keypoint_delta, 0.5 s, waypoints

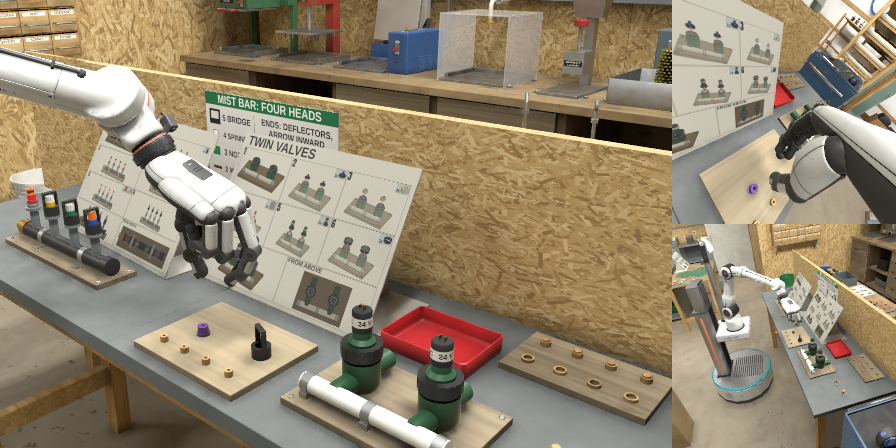R -186 448 1007, -1 100 1, 96 1 -29, 34, tips 21 39 176, 34 94 178, 9 94 178, -14 57 94, -30 55 85. Base. Camera 581, 0 35 94, 100 0 0

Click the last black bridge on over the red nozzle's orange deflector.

R566543439505501501503500494t500501500m500500500r499500500l501500500 B500500500
